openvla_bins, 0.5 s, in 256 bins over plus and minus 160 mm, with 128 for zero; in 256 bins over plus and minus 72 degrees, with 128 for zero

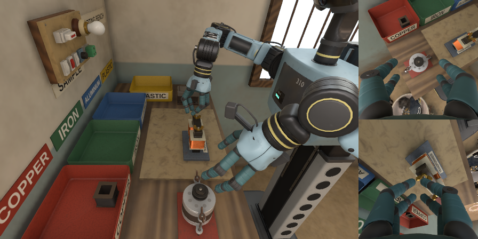R 53 -37 738, -19 88 44, 82 39 -41, 8, tips 18 -12 131, 19 12 131, -19 12 131, -19 -12 132. L 91 96 411, -50 52 69, 48 -50 72, 80, tips 19 48 131, 19 -48 131, -19 -48 131, -19 48 131. Base. Camera 564, 4 -81 -58

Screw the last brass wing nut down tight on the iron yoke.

135 129 131 138 123 115 18 128 128 128 128 128 128 128 128 128 128 128 128 128 128 128 128 128 128 182 128 128 128 128 128 128 128 128 128 128 128 128 128 128 128
